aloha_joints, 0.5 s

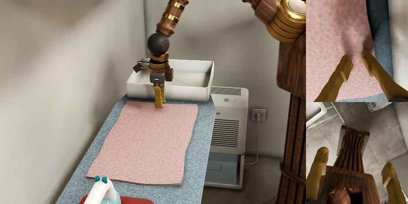R joints 130 11 83 94 129 89 -100, 365 15 1193, 0 0 -100, 0 -100 0, 100. L joints 121 10 -47 111 68 -37 -53, 319 512 890, -1 2 -100, 71 -71 -2, 18. Torso joints 421. Camera -731 1180 1566, 75 -46 -48, -54 -84 -4
[2.108, 0.171, -0.816, 1.939, 1.187, -0.642, -0.922, 0.18, 2.276, 0.198, 1.446, 1.649, 2.244, 1.553, -1.743, 1.00, 0.421]

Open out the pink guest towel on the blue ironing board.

[2.114, 0.160, -0.824, 1.942, 1.174, -0.649, -0.907, 0.57, 2.276, 0.197, 1.446, 1.648, 2.244, 1.553, -1.742, 1.00, 0.421]
